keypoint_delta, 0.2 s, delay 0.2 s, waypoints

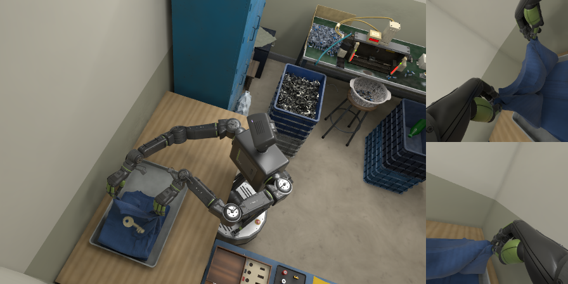R -371 1450 566, -16 85 -50, -69 -46 -57, 0, tips 15 47 122, 23 58 126, 4 54 125, -12 51 121, -28 53 109. L -138 1444 488, -15 85 -50, 76 43 49, 0, tips 16 -47 122, 21 -60 126, 4 -55 125, -13 -52 122, -28 -53 109. Base. Camera 2490, 8 84 53, 100 -9 0

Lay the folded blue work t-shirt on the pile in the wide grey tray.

R510505500t503522487i496481492m500493496r500500500l500500500 L500504506503502502497498498t503476487i499519492m501507496r500500500l500500500 B500500500
